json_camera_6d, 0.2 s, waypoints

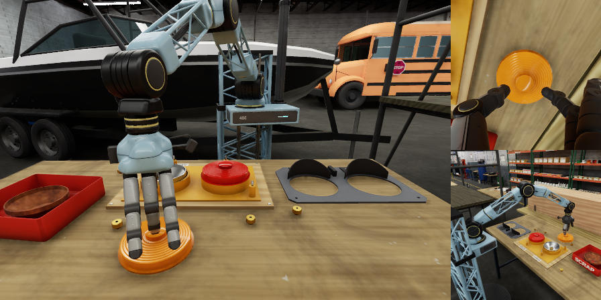R -153 132 477, 2 96 29, 32 27 -91, 63, tips 0 -44 176, 30 119 162, 0 42 178, -30 122 159. Base. Camera 341, -1 -95 -31
{"arm": {"position": [-0.153, 0.132, 0.477], "rotation": [0.946, -0.110, 0.305, 0.324, 0.273, -0.906], "gripper": 0.063, "thumb": [0.000, -0.044, 0.176], "index": [0.030, 0.119, 0.162], "middle": [0.000, 0.042, 0.178], "ring": [-0.030, 0.122, 0.159]}, "base": [0.000, 0.000, 0.000]}

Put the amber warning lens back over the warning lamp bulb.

{"arm": {"position": [-0.153, 0.132, 0.477], "rotation": [0.946, -0.113, 0.304, 0.324, 0.270, -0.907], "gripper": 0.152, "thumb": [0.000, -0.118, 0.158], "index": [0.030, 0.119, 0.160], "middle": [0.000, 0.115, 0.162], "ring": [-0.030, 0.119, 0.160]}, "base": [0.000, 0.000, 0.000]}
